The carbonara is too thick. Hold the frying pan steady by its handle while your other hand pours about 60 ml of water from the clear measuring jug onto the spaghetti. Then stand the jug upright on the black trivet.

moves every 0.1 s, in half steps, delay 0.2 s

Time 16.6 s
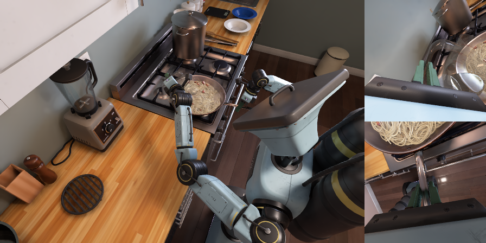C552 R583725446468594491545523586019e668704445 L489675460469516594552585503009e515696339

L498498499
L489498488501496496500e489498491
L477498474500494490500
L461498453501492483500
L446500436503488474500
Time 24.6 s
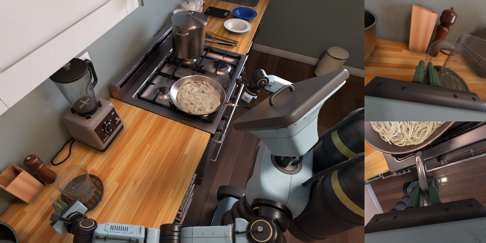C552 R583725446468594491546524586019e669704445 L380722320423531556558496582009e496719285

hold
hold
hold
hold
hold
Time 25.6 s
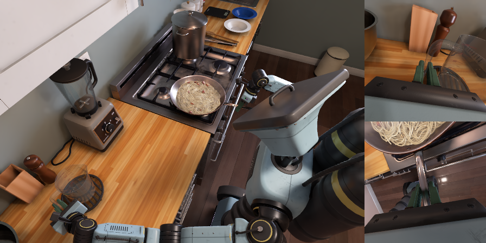C552 R583725446468594491546524586019e669704445 L380722320423531556558496582009e496719285

hold
hold
hold
hold
hold
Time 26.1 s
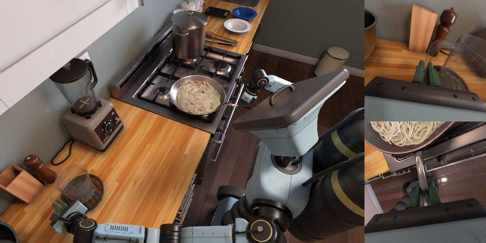C552 R583725446468594491546524586019e669704445 L380722320423531556558496582009e496719285

hold
hold
hold
hold
hold
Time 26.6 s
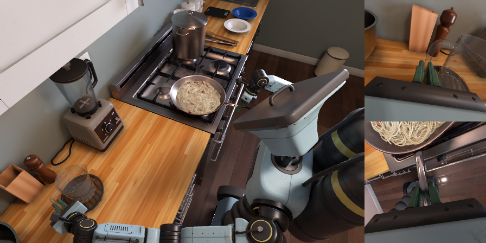C552 R583725446468594491546524586019e669704445 L380722320423531556558496582009e496719285

hold
hold
hold
hold
hold
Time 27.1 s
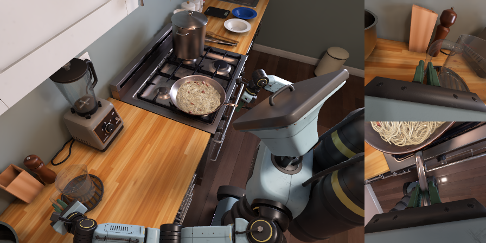C552 R583725446468594491546524586019e669704445 L380722320423531556558496582009e496719285

hold
hold
hold
hold
hold
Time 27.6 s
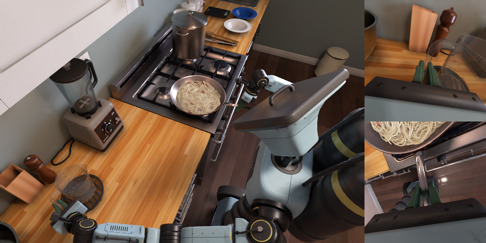C552 R583725446468594491546524586019e669704445 L380722320423531556558496582009e496719285

hold
hold
hold
hold
hold
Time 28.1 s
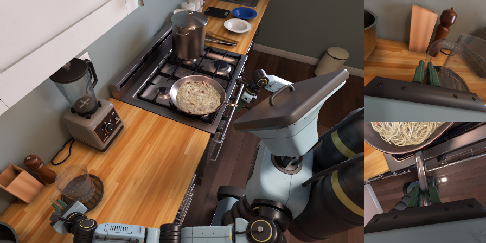C552 R583725446468594491546524586019e669704445 L380722320423531556558496582009e496719285

R500500500500500500531 L502500501500500500524
hold
hold
hold
R500500500500498500515
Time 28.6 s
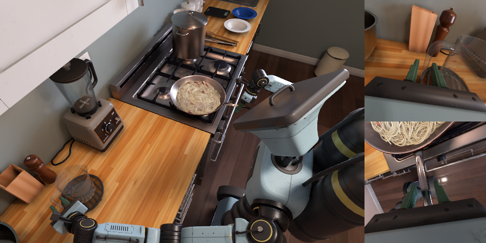C552 R583725446468594491546524586049e669704445 L380721320423531556558496582033e496719286

R502494501 L505500497
R504488501502500501500 L513494490
R509474502 L526486480
R513460503502502504500 L542478470
R516450505502502504500 L549468465
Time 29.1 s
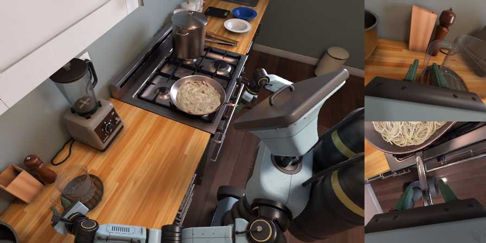C552 R584723446468594492545523586065e669704445 L382721319423531556558496582033e497721285

R516446505502500504500 L550460466
R515446507502500504500 L546456468
R515448507502502504500 L542454470
R512458504 L532460477
R509474502502500501500 L521472486
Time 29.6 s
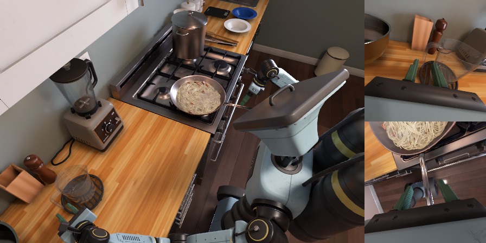C552 R588709448464593494545523586065e667704447 L395711309423531556557496582033e503730280

R504486501 L511486493
hold
hold
hold
hold
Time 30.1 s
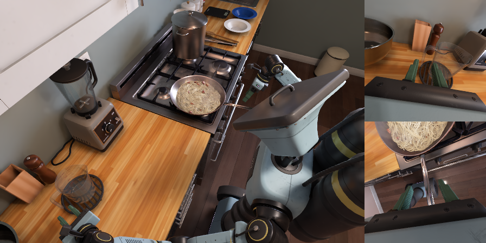C552 R590704448463593495546523586065e666703448 L400705306423531556558496582033e504731277

hold
hold
hold
hold
hold
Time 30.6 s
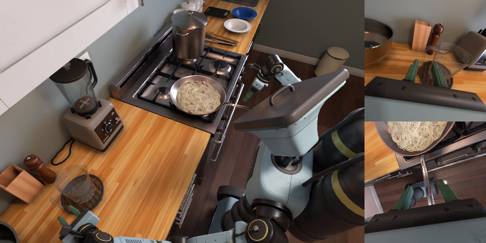C552 R590704448463593495545523586065e666703448 L399705306423531556558496582033e504731277

hold
hold
hold
hold
hold
